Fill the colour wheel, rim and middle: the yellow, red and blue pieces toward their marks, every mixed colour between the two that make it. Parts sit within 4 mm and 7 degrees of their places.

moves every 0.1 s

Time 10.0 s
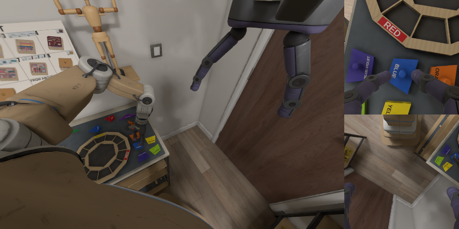C546 R531530289500600500413500549126t500426646i500574647e561483240 L453649337472593475435501576025t500521646i500479647e440546336

L500513498t500494500i500505500
L500507498t500495500i500505500
L500503499t500494500i500505500
Lt500494500i500505500
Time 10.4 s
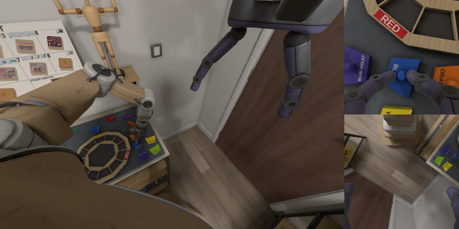C546 R531530289500600500413500549126t500426646i500574647e561483240 L453654337472593475435501576013t500514646i500485647e441549336

Lt500494500i500505500
Lt500498499i500503499
Lt500495497i500509496
Lt500491495i500515493
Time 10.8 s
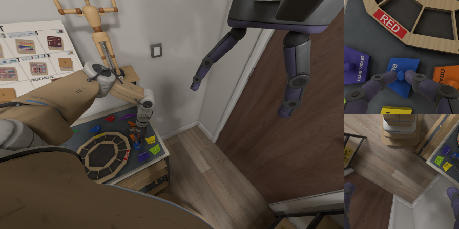C546 R531530289500600500413500549126t500426646i500574647e561483240 L453654337472593475435501576009t500512646i500487647e441549336

Lt500489495i500516493
L500496498t500489495
L499487497500499500500
L495476496500495500500
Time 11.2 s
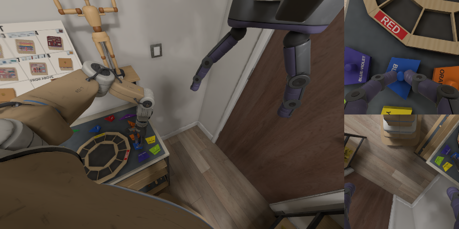C546 R531530289500600500413500549126t500426646i500574647e561483240 L453652337472593475435501576007t500511646i500487646e440548336

L485468490500485500500
L474468484500475500500
L465479479500467501500e445487485
L459490476499461501500
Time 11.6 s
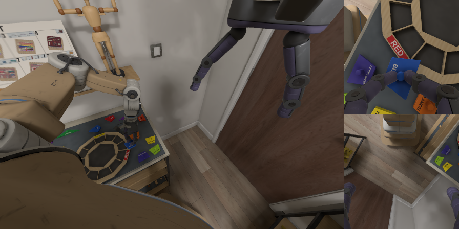C546 R531530289500600500413500549126t500426646i500574647e561483240 L443641331482593469414500551007t500511646i500487646e420541333

L458496474499459500500
L459498474499459500500
L458498473499459500500
L459498473500460500500
